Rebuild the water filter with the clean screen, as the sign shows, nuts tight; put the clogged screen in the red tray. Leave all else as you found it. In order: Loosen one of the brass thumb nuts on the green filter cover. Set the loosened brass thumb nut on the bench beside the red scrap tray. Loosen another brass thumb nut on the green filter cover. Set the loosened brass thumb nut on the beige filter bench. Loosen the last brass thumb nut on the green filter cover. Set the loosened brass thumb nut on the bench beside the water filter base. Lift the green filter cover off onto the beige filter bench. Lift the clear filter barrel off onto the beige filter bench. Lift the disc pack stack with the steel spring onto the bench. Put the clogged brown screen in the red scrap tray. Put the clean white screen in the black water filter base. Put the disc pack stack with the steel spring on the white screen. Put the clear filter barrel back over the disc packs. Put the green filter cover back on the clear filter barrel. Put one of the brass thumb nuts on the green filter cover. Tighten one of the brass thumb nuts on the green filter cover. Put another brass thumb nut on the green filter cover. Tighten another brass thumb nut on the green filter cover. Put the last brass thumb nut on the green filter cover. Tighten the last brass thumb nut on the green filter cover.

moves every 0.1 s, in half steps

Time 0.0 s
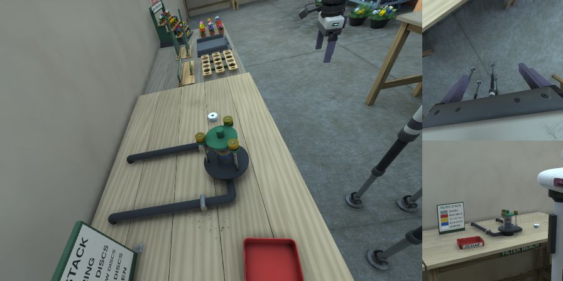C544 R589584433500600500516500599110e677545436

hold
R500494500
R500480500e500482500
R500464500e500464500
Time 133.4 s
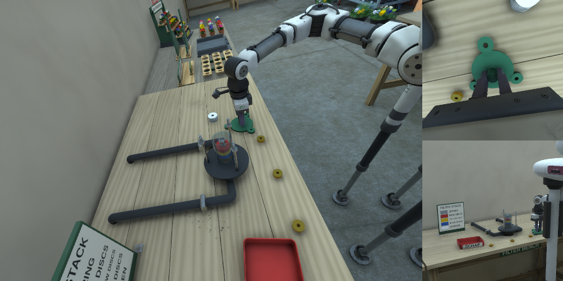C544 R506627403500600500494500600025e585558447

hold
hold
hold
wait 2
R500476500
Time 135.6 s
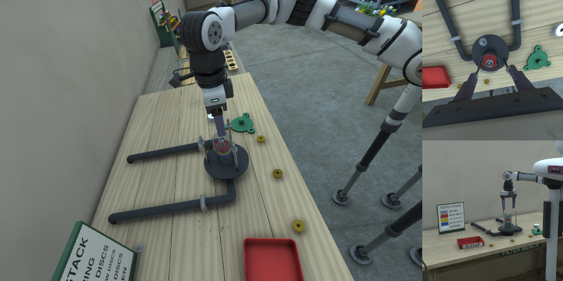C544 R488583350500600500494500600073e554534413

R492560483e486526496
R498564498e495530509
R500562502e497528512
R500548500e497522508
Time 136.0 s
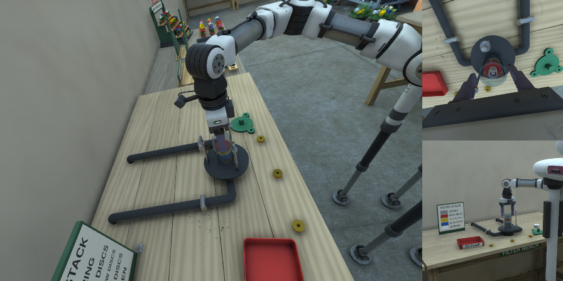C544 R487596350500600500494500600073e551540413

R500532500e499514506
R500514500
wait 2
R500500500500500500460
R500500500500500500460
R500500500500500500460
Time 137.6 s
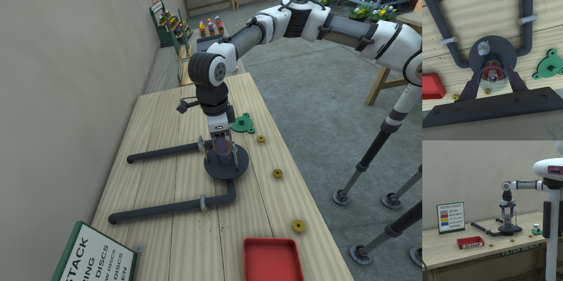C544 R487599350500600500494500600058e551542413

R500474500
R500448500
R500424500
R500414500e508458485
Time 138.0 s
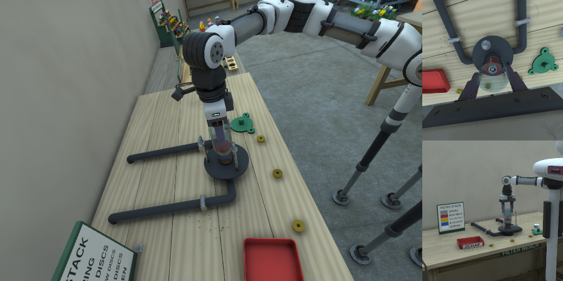C544 R487587350500600500494500600058e552538412

R502410498e510454483
R502410500e506460481
R502420500e506466483
R508434501e509470489
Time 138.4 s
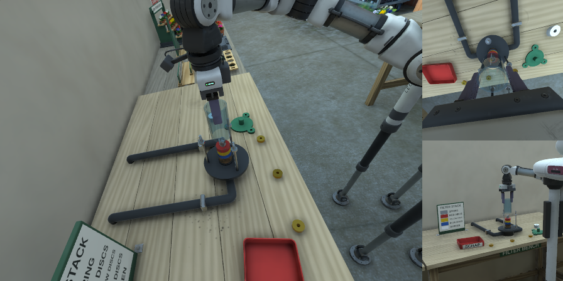C544 R488569350500600500494500600058e554530409

R537454508e524474515
R569476516e537484542
R590502520e537514563
R596526521e538530571
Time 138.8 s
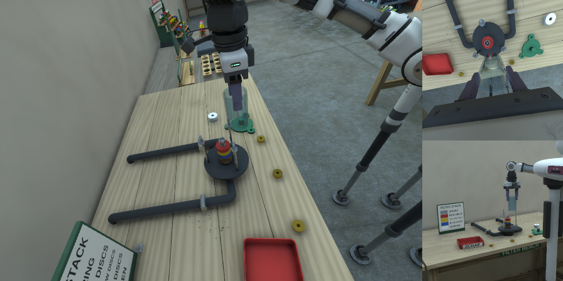C544 R503565353499600500494500600058e560527416

R590550520e541530567
R582568519e540530559
R567586516e531536550
R549598510e520542538
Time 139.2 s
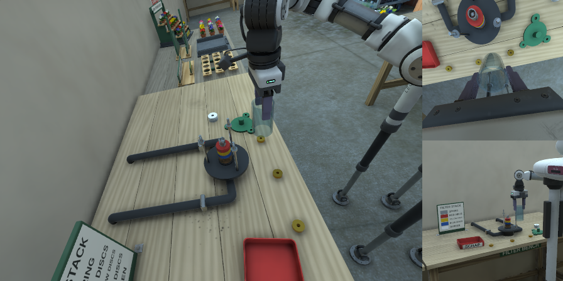C544 R519581356499600500494500600058e568534429

R530600505e507544527
R516596504e500544518
R506586503e495538509
R502576500e493534505
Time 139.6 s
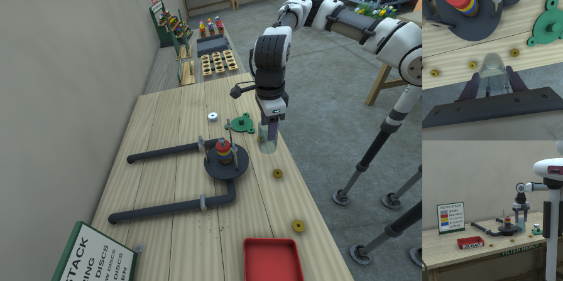C544 R522601357500600500494500600058e569543434

R500560500e494528503
R500548500e496524504
R500534500e496516502
R500522500e498510502
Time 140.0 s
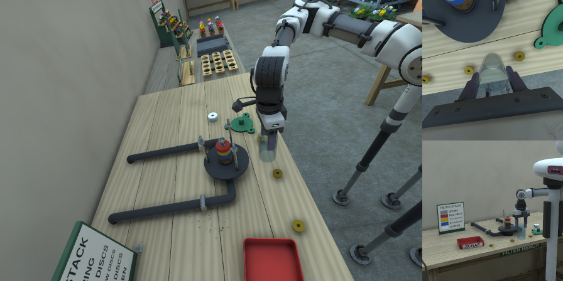C544 R522611357500600500494500600058e568548435

R500510500
hold
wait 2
R500500500500500498516
hold
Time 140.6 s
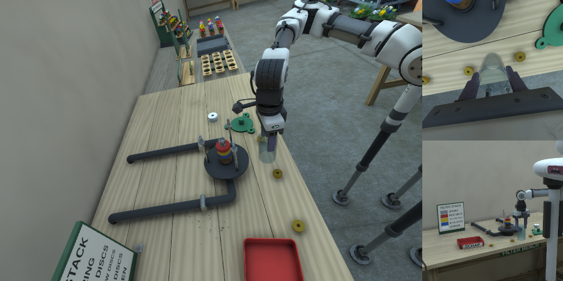C544 R522612357500600500494500600058e568549434

hold
hold
hold
hold
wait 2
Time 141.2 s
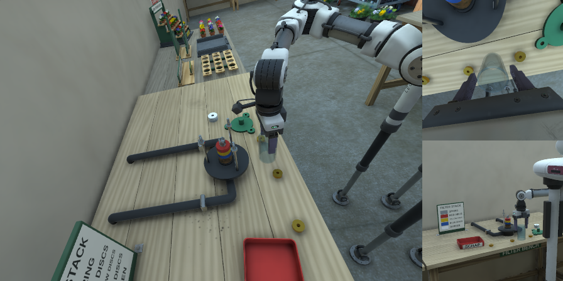C544 R522612357500600500494500600074e568549434

R500476500
R498452500500500500496
R492430499
R482418496500500500491e500460486
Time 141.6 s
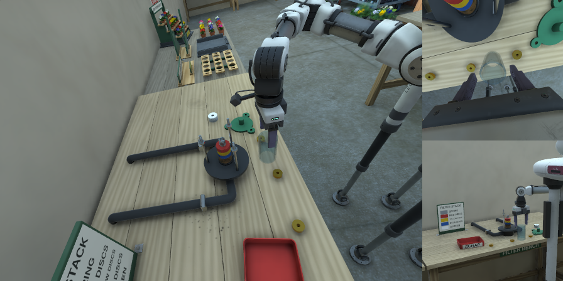C544 R521603357500600500494500600074e568546434

R461414492e487456472
R437416485500500500494e472462461
R420428481e459472449
R410442480e454480442
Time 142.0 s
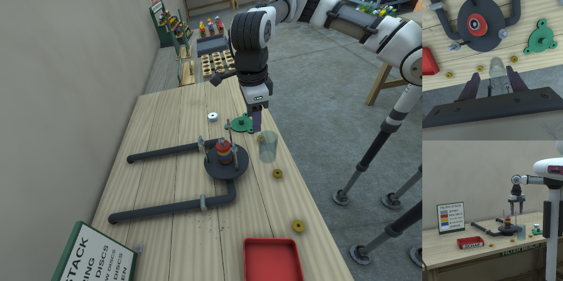C544 R509585354501600500494500600059e563537426

R402460479e451490436
R402476479e451498434
R421506485e461506449
R449534490500500502497e473520473
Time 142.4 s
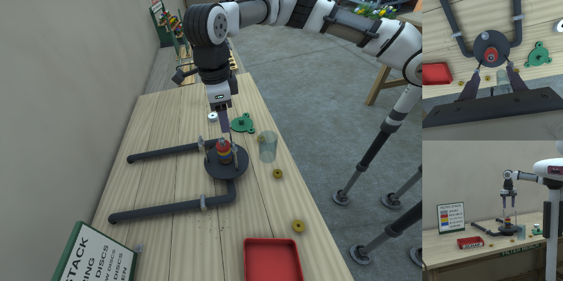C544 R490580350501600500494500600059e553537412

R474564495e484532496
R490584499e491540509
R498586502e494540513
R500578500e497536512
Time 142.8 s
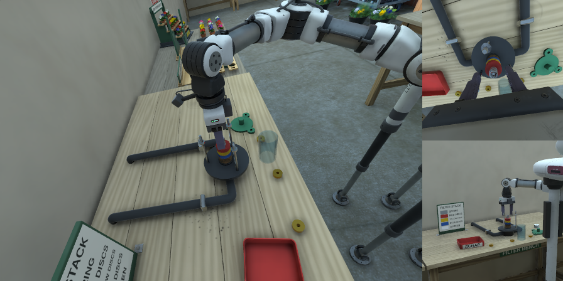C544 R486596350501600500494500600056e550544413

R500564500
R500550500
R502536502
R500524502
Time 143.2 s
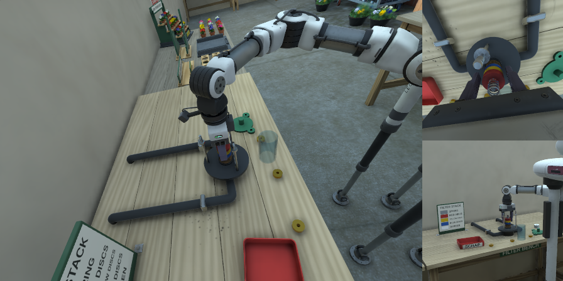C544 R486607350500600500494500600056e549550414

R500512500
hold
hold
R500500500500500500460
R500500500500500500460
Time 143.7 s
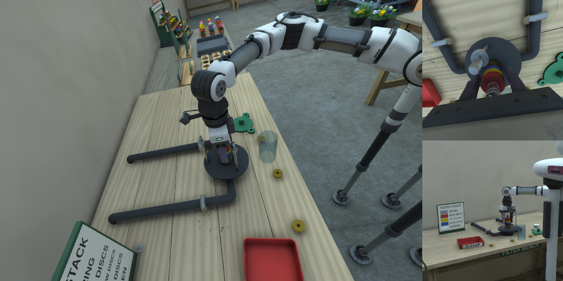C544 R486609350500600500494500600056e549551414

R500500500500500500460
R500500500500500500460
R500500500500500500490
R500500500500500500490
R500500500500500500490
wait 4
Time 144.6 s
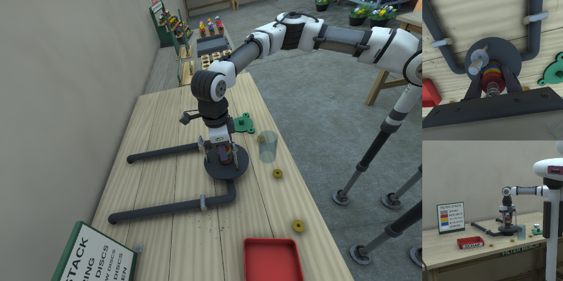C544 R486609350500600500494500600041e549551414

R500480500
R500458500
R500438498e505464492
R502428500
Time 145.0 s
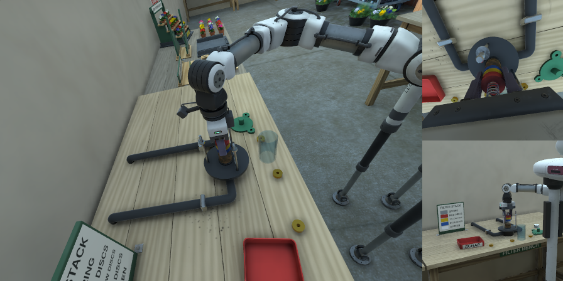C544 R486601350500600500494500600041e550547414

R500422500
R500426500
R505434494e503466488
R513444487e505466489
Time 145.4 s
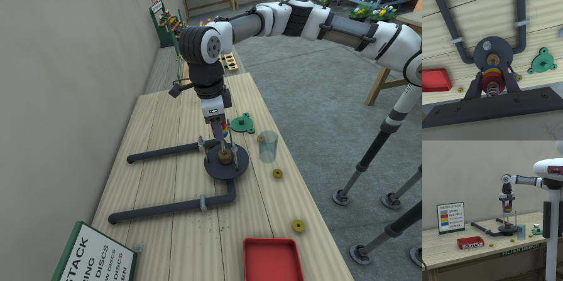C544 R487585349500600499494501600041e551540412

R531458471
R550474453
R565492439
R576512430e499488490
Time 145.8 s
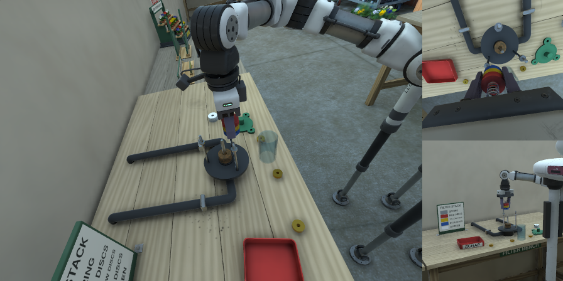C544 R496579340500600500494500600041e551536410

R576530430
R572542434
R565556439
R559570444e482518482
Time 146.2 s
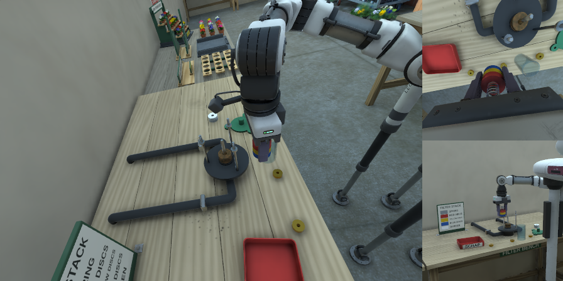C544 R512588325500600500494500600041e549537407

R549584455e482522484
R538592466e481532486
R525596479e483540492
R513592487e485542494
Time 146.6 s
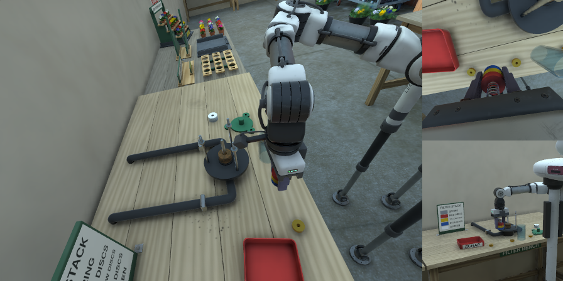C544 R520607317500600500494500600041e545543404

R505584494e487540494
R500574498e490536499
R500560500e492530497
R500548500e494524497
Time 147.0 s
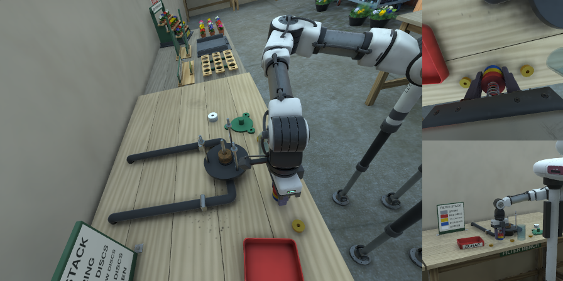C544 R521624317500600500494500600041e543551403

R500534502
R500522500
R500510500
hold
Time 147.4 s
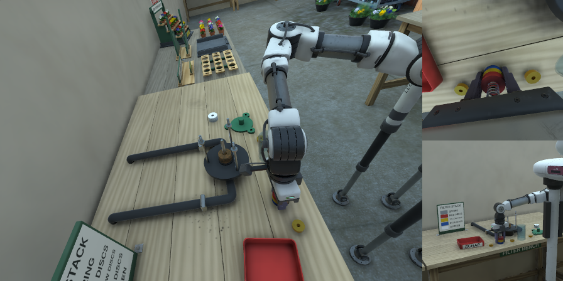C544 R521629317500600500494500600041e542554403

hold
R500500500500500500515
hold
hold
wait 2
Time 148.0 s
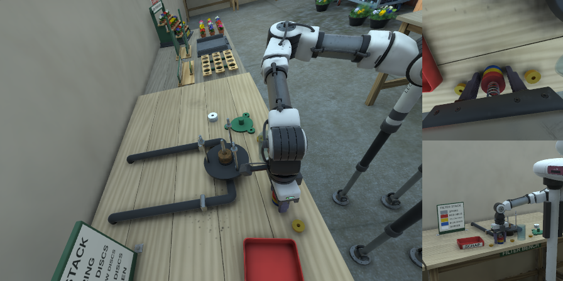C544 R521629317500600500494500600056e542554403

hold
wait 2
R500478500
R500454500
R500438500e508466503
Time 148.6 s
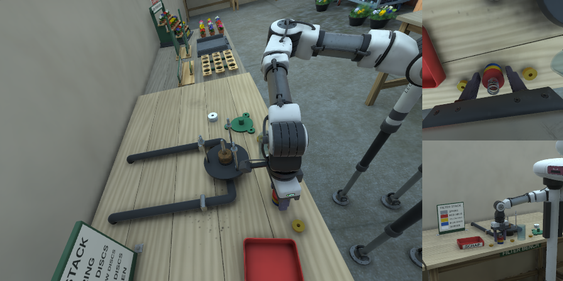C544 R521624317500600500494500600056e543552403

R500434502e510462503
R498428502e510464501
R495422506e512464503
R482412516e515462508
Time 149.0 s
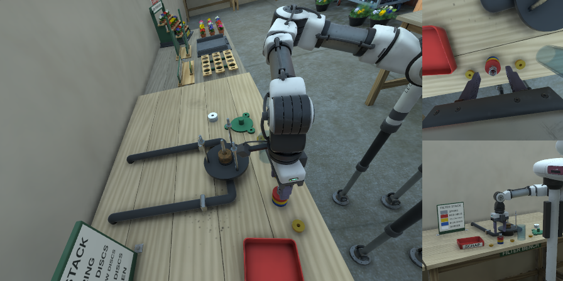C544 R521609317500600500494500600056e545544404

R469408529e519464512
R455414541e520470516
R444424552e520474518
R437434559
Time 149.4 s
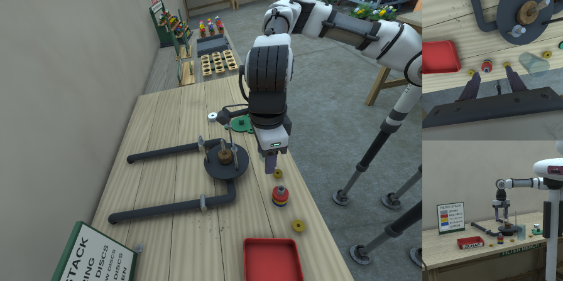C544 R512590326500600499494501600056e550537408

R432444565
R426456566
R424468570e504496504
R426486566e502502504
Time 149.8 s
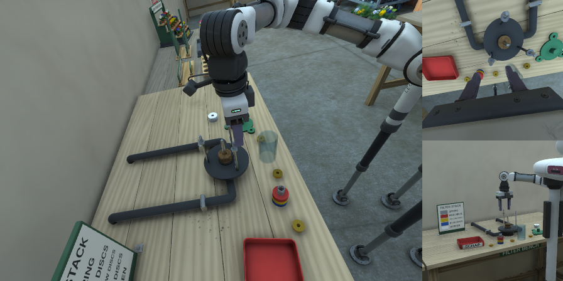C544 R496580340501600499494501600056e552536410

R435506559e498510504
R457534539
R480556520
R493576505
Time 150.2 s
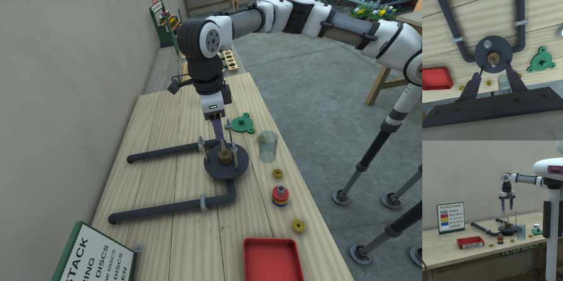C544 R487586349501600499494501600056e551540412

R498584502e495538511
R500584500e497532510
R500574500
R500562500
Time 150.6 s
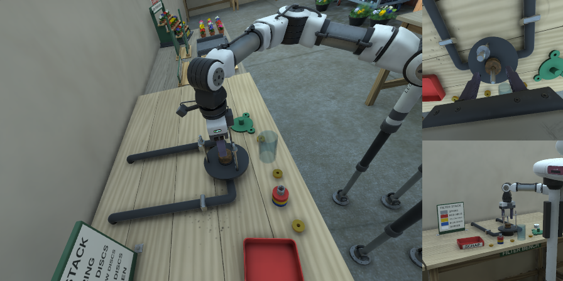C544 R486603350500600500494500600056e550548414

R500550500
R500534498
R502522498
R500512500
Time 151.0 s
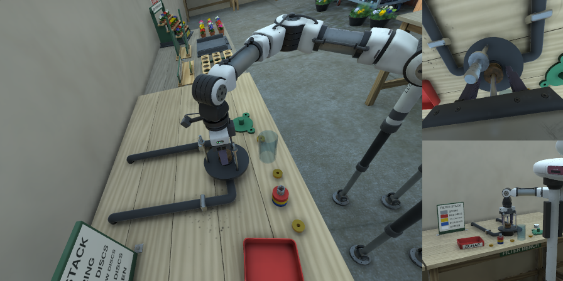C544 R487612349500600500494500600056e549553415

hold
hold
R500500500500500500460
R500500500500500500460
R500500500500500500460
